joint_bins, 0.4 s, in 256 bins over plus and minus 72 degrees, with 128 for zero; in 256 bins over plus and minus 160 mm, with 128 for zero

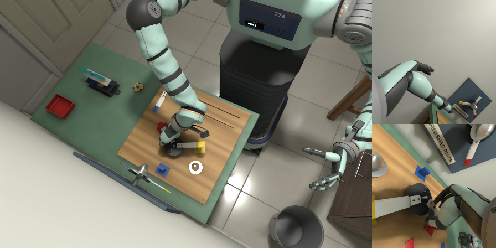R joints 120 33 -127 96 100 -79 135, 551 -147 40, -13 -23 -96, 88 -47 0, 6, tips 14 25 91, 15 50 92, 5 36 57. L joints -4 40 10 124 99 -14 42, 474 285 177, 48 -87 12, -86 -49 -12, 81, tips 13 10 103, 18 -89 104, 3 -89 105. Torso joints 196. Base. Camera 722 124 867, -27 -27 -92, -48 87 -11

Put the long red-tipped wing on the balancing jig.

125 126 128 126 127 129 128 9 128 128 128 128 128 128 128 128 128 128 128 128 128 128 128 128 255 128 128 128 128 128 128 128 128 128 128 128 128 128
